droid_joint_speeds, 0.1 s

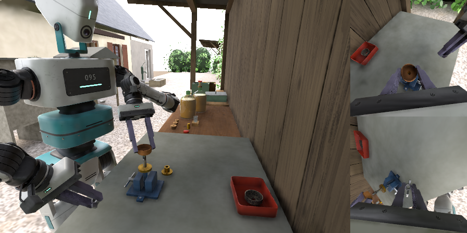R joints 53 82 -73 121 -71 48 -117, 367 -210 87, 12 63 -76, -60 -57 -56, 22. L joints 59 24 -66 133 -137 97 54, 403 -11 177, 48 -35 -81, -58 -81 0, 52. Torso joints 375. Base. Camera 793 -497 473, -46 84 -28, 88 48 0

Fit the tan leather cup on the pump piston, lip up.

[0.00, 0.00, 0.00, 0.00, 0.00, 0.00, 0.01, 1.00, -0.04, 0.02, -0.03, -0.04, -0.06, -0.07, -0.03, 0.62, 0.000, 0.000, 0.000, 0.00]
